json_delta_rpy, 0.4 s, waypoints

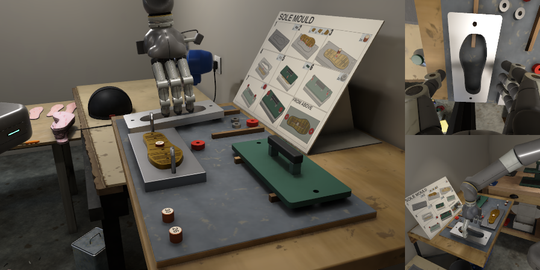R 442 338 77, 5 3 -100, 60 -80 0, 121, tips 0 -73 176, 30 71 178, 0 71 178, -30 72 178. Base. Camera 821 -501 332, -31 88 -36, 95 32 -3

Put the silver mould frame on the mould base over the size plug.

{"arm": {"position": {"x": 0.9, "y": -0.6, "z": -32.5}, "thumb": {"thumb_x": 0.0, "thumb_y": -0.2, "thumb_z": -0.1}, "index": {"index_x": 0.0, "index_y": -0.6, "index_z": -0.2}, "middle": {"middle_x": 0.0, "middle_y": -0.4, "middle_z": -0.2}, "ring": {"ring_x": 0.0, "ring_y": -0.5, "ring_z": 0.8}}}
